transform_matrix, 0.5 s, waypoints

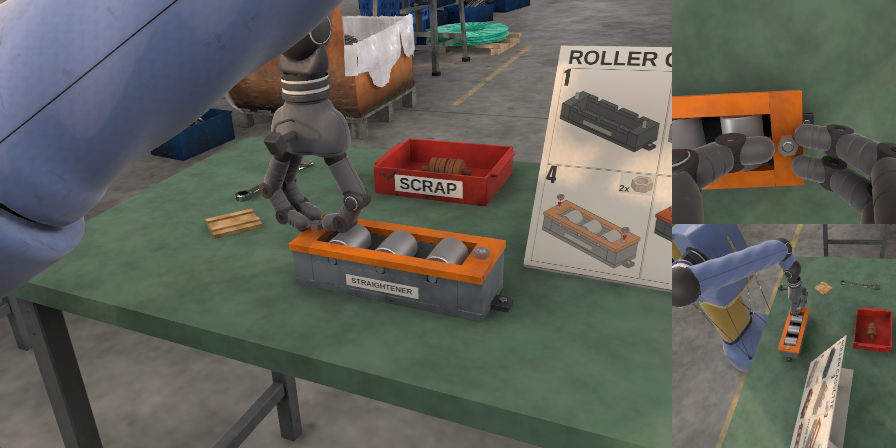R 622 -99 920, -1 0 -100, -16 99 0, 16, tips 0 -20 159, 15 19 160, -15 18 160. Base. Camera 63 -713 1306, 63 65 -42, 69 -72 -8
matrix: -0.988 -0.155 -0.007 0.622 -0.155 0.988 0.001 -0.099 0.006 0.002 -1.000 0.920; gripper: 0.016; thumb: 0.000 -0.020 0.159; index: 0.015 0.019 0.160; middle: -0.015 0.018 0.160
base: 0.000 0.000 0.000

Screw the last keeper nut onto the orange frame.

matrix: -0.430 -0.903 -0.003 0.623 -0.903 0.430 0.000 -0.097 0.001 0.003 -1.000 0.920; gripper: 0.017
